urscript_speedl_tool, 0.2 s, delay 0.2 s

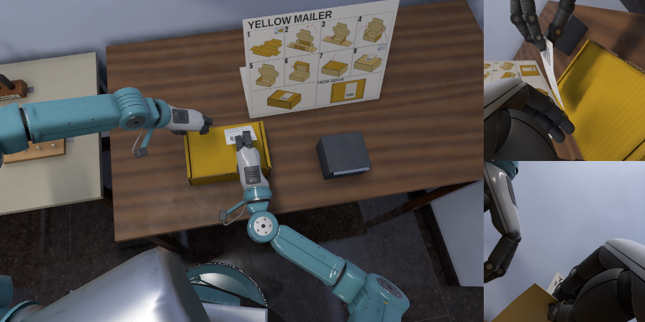R 7 777 331, -12 54 83, -7 -84 54, 0, tips 15 41 123, 21 52 125, 4 53 124. L -123 820 378, -2 98 20, -99 1 -15, 32, tips 15 -23 124, 21 -71 126, 5 -70 125. Base. Camera 1736, 1 94 34, 100 -1 0

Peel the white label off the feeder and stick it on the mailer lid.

speedl(in_tool([0.002, 0.003, 0.002, 0.00, 0.00, 0.00]), a=5) # right
rq_move(255) # right
set_thumb([0.000, 0.000, 0.000]) # right
set_index([0.000, 0.000, 0.000]) # right
set_middle([0.000, 0.000, 0.000]) # right
speedl(in_tool([0.000, 0.000, 0.000, 0.00, 0.00, 0.00]), a=5) # left
rq_move(171) # left
set_thumb([0.000, 0.000, 0.000]) # left
set_index([0.000, 0.000, 0.000]) # left
set_middle([0.000, 0.000, 0.000]) # left
set_base([0.000, 0.000, 0.00])
